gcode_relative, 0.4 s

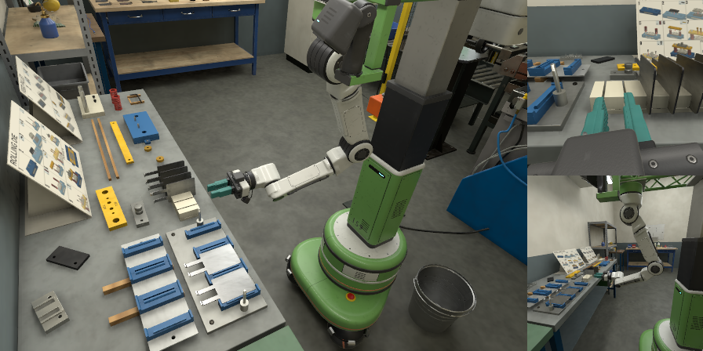R 647 -137 55, 100 -1 0, -1 -99 17, 23. Base. Camera 976 741 841, -41 -68 -61, -87 48 5

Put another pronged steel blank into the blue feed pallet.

G91 G1 X1.6 Y-46.7 Z-3.4 A7.9 B-0.3 C-0.1 S23.1
